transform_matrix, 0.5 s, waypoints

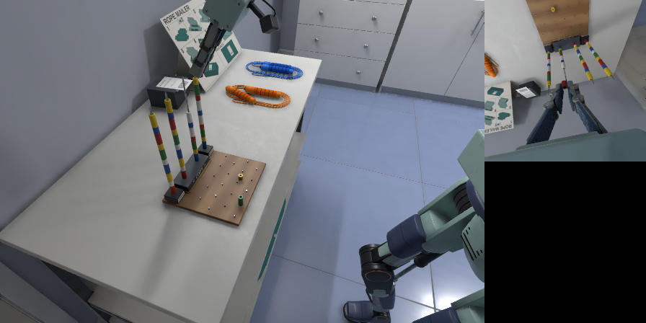R 639 -202 1103, 50 -10 -86, 20 98 0, 12. Camera 482 362 1379, 9 -71 -70, -99 -11 -1
matrix: -0.844 0.198 0.499 0.639 0.173 0.980 -0.097 -0.202 -0.508 0.004 -0.861 1.103; gripper: 0.012

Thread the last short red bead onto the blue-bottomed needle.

matrix: -0.833 0.242 0.497 0.682 0.212 0.970 -0.116 -0.208 -0.510 0.009 -0.860 1.105; gripper: 0.009
